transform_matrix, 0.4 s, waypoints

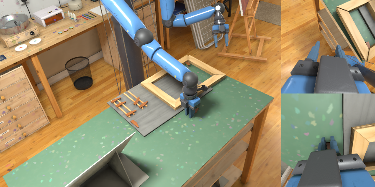R 668 -146 12, 0 0 -100, -100 -4 0, 17. L 419 355 95, 50 -35 -79, -58 -82 0, 55. Base. Camera 1387 -829 1028, -66 38 -65, 58 81 -11
right matrix: 0.044 -0.999 0.001 0.668 -0.999 -0.044 -0.001 -0.146 0.001 0.000 -1.000 0.012; gripper: 0.017
left matrix: 0.643 -0.578 0.502 0.419 -0.457 -0.816 -0.355 0.355 0.614 -0.001 -0.789 0.095; gripper: 0.055
base: 0.000 0.000 0.000

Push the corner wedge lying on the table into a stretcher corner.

right matrix: 0.018 -1.000 0.001 0.658 -1.000 -0.018 -0.001 -0.130 0.001 -0.001 -1.000 0.051; gripper: 0.007
